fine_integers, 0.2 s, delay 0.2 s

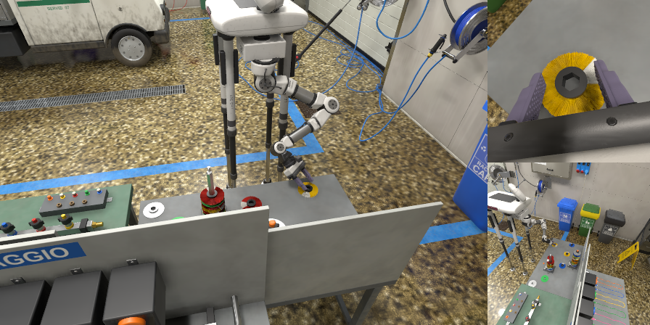R 617 124 44, 58 53 -62, 67 -74 0, 60. Base. Camera 1588 -380 1079, -75 15 -65, 21 98 -2
61695,12404,4435,-23998,-9247,-11621,6028,0,0,0

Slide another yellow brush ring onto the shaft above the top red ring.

61993,12675,2712,-24025,-9222,-11630,6028,-2,4,2
